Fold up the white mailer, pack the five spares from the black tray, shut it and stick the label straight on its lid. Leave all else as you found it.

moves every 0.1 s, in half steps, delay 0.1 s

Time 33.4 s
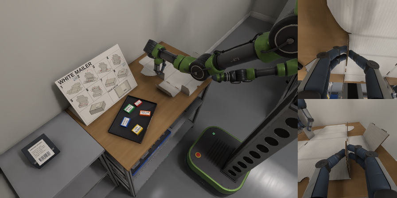C552 R595721483429524566568500574000t500491645i512508647m488509647e714658437 L520718477509599492568500574000t500508645i512493647m488493646e563644409

Ri500481490
R498496499496500495500t500522487 L505496496505500503500
R496494500492500490500 L507494493509500508500
R493492503486500484500 L512492488514500516500
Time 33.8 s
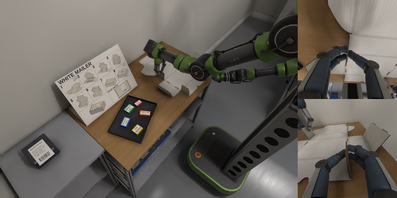C552 R595721483429525566568500574000t500493644i512507646m488508646e714658437 L520718477508599492568500574000t500507644i512493646m488493646e563645408

R491488506481500481500 L516492486520500521500
R490486508477500476500 L519490484523502524500
R488488512475500475500 L520490482527502526500
R487490513473500472500 L521492480527500528500
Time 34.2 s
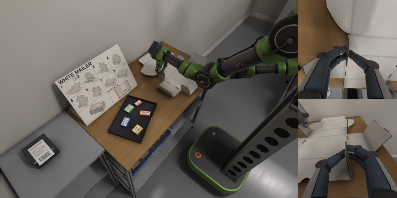C552 R593720484431538562567500574000t500493644i512506646m488508646e714657435 L521717476498600501568500574000t500507644i512493647m488493645e571653401

R485492517470500468500 L522494479531500530500
R484492518468502464500t500521488i500483492m500480490 L525496478533500534500
R483494520466502460500 L529496476535500535500t500477487i500522488m500516492
R483496520464502459500 L530498474535502538500
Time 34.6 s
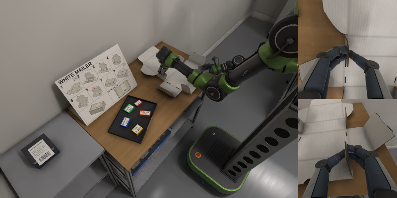C552 R591719485439557555567500574000t500493644i512506645m488509646e711659433 L524716473481597517568500574000t500507644i512492647m488494645e583660389

R482496522463502461500m500478488 L530502474537502539500
R482498522463502461500 L529506476537502539500
R480500521463502461500 L529508476537502539500
R479502520463500461500 L529510476537502539500
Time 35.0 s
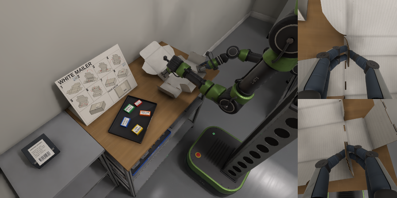C552 R589719489454578542568500574000t500493644i512506645m488509647e700662436 L528716470462586535568500574000t500508645i512492647m488494644e596665375

R480506518461500460500 L529518476538502537500
R480510518461500460500 L527524475535500535500t500476486i500523487m500515494
R481514516466500463500 L525528475525500527500
R482520515470500468500 L522532476
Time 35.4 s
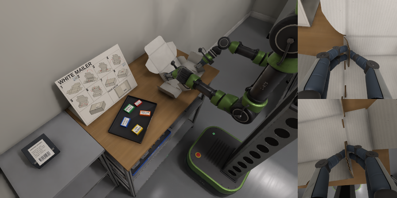C552 R586719491473593525568500573000t500493644i512506645m488509646e685665444 L531716467446567551568500573000t500508645i512493647m488495644e607666363

R484524511479500478500 L520534479
R485528512 L520538479t500475485i500521490m500517492
R487532511493498493500 L519544481
R488536509 L519548481
